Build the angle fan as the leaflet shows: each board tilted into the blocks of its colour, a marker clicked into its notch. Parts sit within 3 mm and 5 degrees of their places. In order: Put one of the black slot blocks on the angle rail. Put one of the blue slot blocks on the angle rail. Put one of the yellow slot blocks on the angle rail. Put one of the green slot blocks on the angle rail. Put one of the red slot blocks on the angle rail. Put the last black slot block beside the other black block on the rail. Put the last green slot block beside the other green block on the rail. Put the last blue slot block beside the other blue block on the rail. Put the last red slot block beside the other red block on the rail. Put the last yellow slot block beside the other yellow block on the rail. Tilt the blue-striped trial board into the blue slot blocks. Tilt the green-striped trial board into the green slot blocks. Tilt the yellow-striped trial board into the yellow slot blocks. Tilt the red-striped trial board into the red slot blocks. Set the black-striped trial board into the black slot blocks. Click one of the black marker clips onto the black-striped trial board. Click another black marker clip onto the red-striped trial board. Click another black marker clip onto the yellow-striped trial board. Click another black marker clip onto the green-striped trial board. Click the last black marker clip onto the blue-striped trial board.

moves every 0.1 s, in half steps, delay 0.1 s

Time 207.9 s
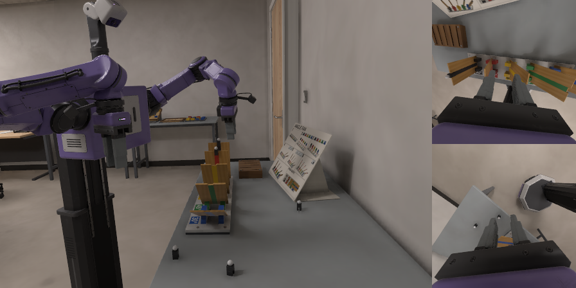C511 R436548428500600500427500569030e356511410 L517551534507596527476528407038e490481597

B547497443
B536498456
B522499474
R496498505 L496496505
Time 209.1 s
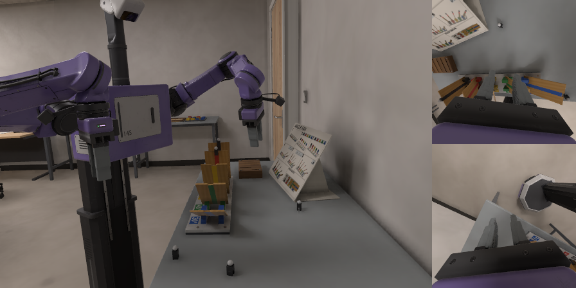C511 R434548409500600500441500581030e352511407 L533551499511596526460528413038e518481567

hold
hold
L525522507499512503500
L548544518498526508506
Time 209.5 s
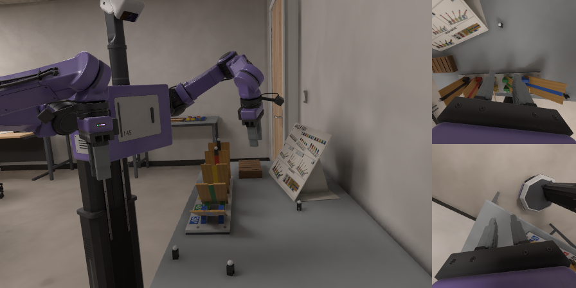C511 R434548410500600500441500581030e352510407 L532551500512596526460528413038e518481567

L575568531498556518500
L590578535497582524505
L595588537494600526500
L595590532493606525500
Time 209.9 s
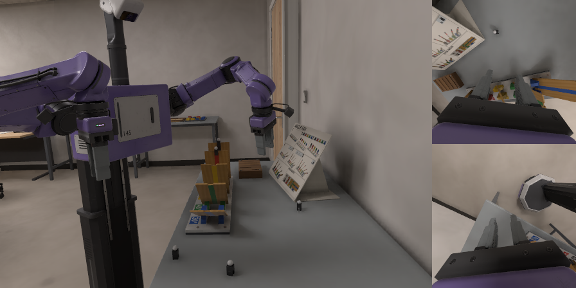C511 R434548410500600500441500581030e352511407 L543561504509597522434522428049e521486571

L591592530491608523500
L585592529490610521500
L580598528488610518500
L575602524486608515500
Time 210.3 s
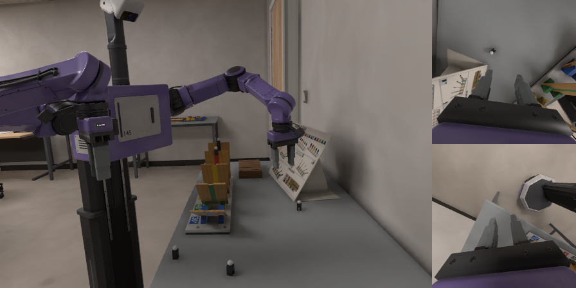C511 R434548410500600500441500581030e352511407 L559577509505599512402507483049e524496576

L564606519486602512500
L552606515488592508500
L533596509491562504500
L517578503494532502500
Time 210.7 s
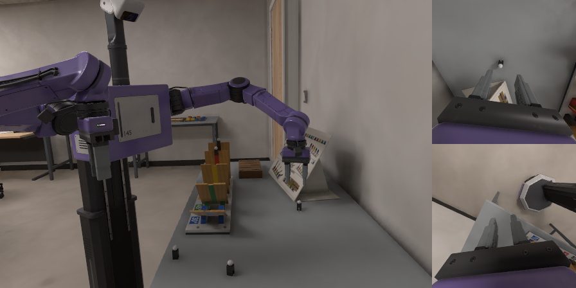C511 R434548410500600500441500581030e352511407 L571596513501600503411499545049e527508575

L504548499
hold
hold
L500500500
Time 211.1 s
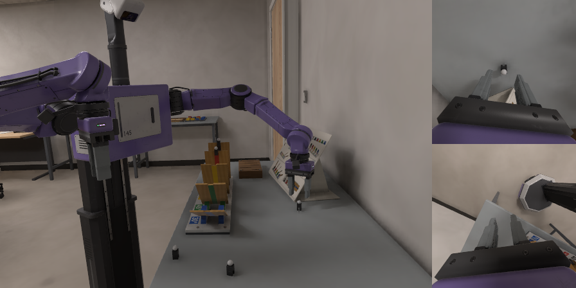C511 R434548410500600500441500581030e352511407 L573606514500600500418500557049e527514573

hold
L500502500500498500495
L499508496500484500500
L498516494500468500487
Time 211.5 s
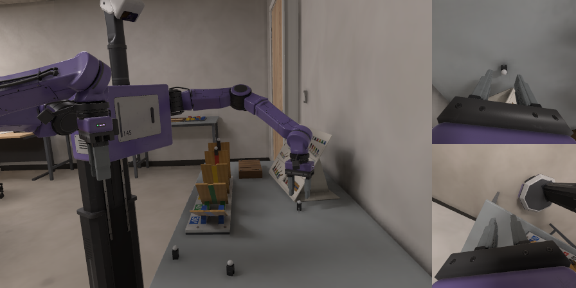C511 R434548410500600500441500581030e352511407 L573606514500600500417500556049e527514573

L497530492500460500500
L497542495500464500500
L498548497499478498500
L499546498
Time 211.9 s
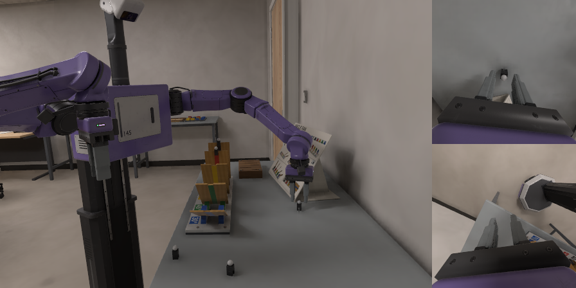C511 R434548410500600500441500581030e352510407 L573612513500600500407500537036e527517571

L500536500
L500524500500500500488
L500514500
L500504500500500500476
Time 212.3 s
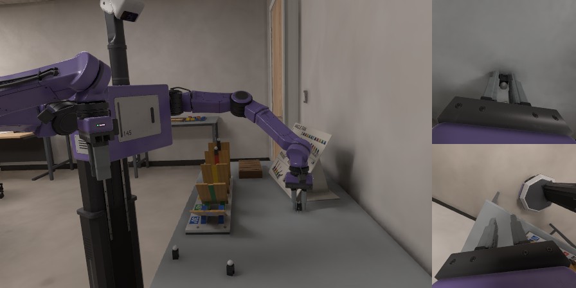C511 R434548410500600500441500581030e352510407 L573618513500600500406500535024e527521569

hold
hold
L500500500
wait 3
L500498500
L500492500
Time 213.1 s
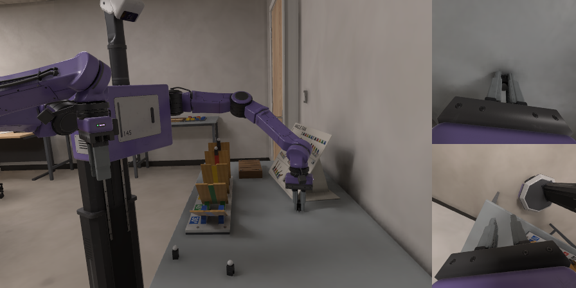C511 R434548410500600500441500581030e352511407 L573619513500600500406500535015e527522569

L500470500
L498448501
L490436500502502499500
L474436501504506499500
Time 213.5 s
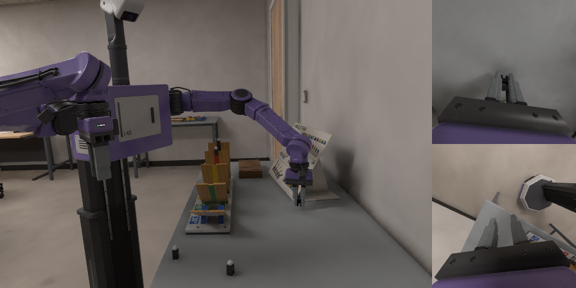C511 R434548410500600500441500581030e352510407 L573613512500600500406501535015e527519571

L447430500510522500500
L422418503518538502500
L400408503524554503500
L389406504528562505500
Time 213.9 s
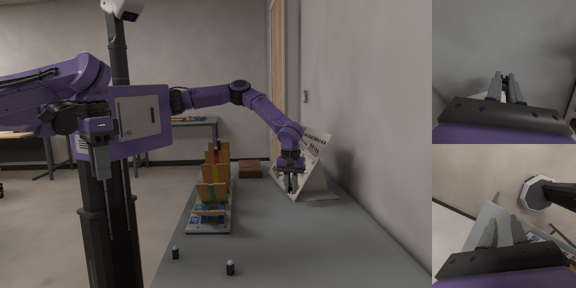C511 R434548410500600500441500581030e352510407 L563600512501600506413498549015e527509575

L380410505530566509500
L375414505532566512500
L372420508532566515500
L368426508531566517500
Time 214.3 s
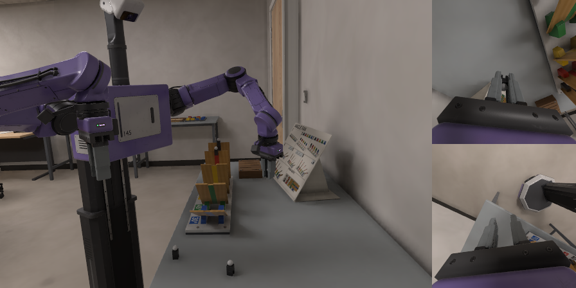C511 R434548410500600500441500581030e352510407 L542584513503597522439484578015e524495575

L364434513534564521500
L360440518533564523500
L359452524534562525500
L359464528531558527500
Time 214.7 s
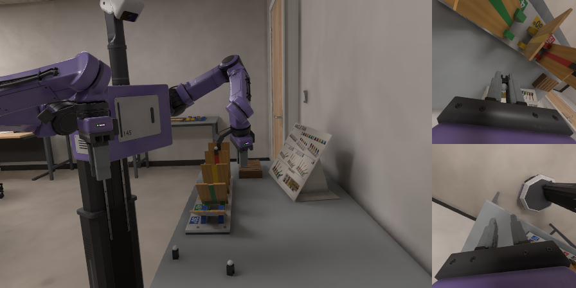C511 R434548410500600500441500581030e352510407 L518572515505592539476463590015e520484570

L374480533526546524500
L394492533520532518500
L432510532511518512500
L463522528
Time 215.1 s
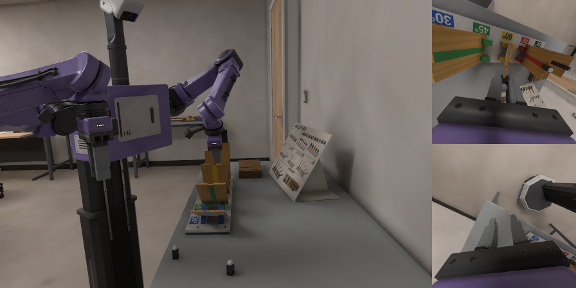C511 R434548409500600500441500581030e352510407 L497568521506586551505449586015e516479563

L486522519
hold
hold
hold
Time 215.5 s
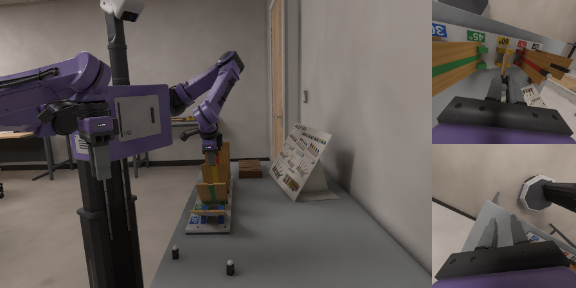C511 R434548410500600500441500581030e352510407 L494571524505586552508448585015e517481563

L499508503
L500516507501500502500
L502520511
L502518511
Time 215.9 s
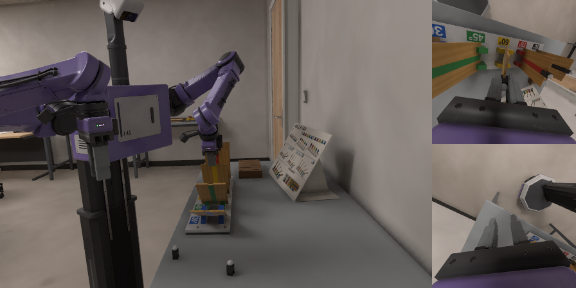C511 R434548410500600500441500581030e352511407 L494573525504585552508448585015e517482563

L501516509
L500514510
L500514507
L501512509
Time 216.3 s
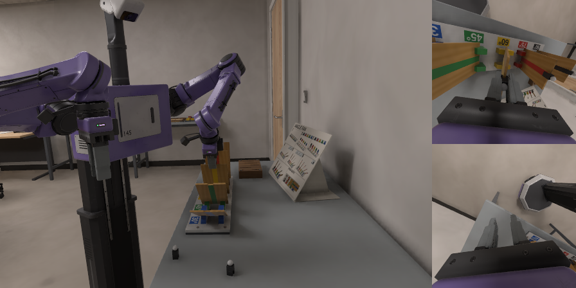C511 R434548410500600500441500581030e352511407 L494576526504585552508448585015e518483563

L501514509
L500516510
L501520512
L501522516500500500500
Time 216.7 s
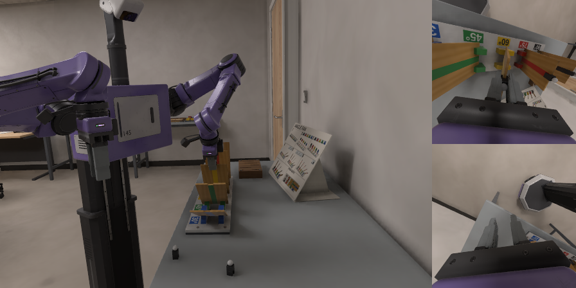C511 R433548409500600500441500581030e352510407 L494577527505585552508448585015e519484563

L501522516
L503520515
L501512509
L501502502
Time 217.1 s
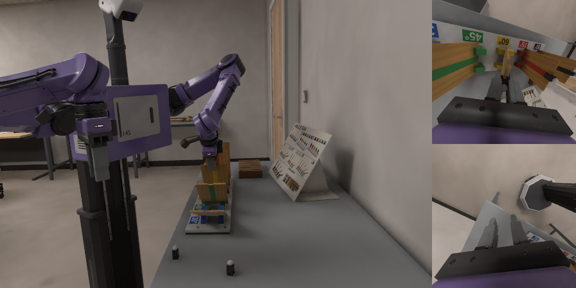C511 R433548409501600501441500581030e351511407 L494578527505585552508447585016e519484563

L501492497
L499484491
L499484491
hold
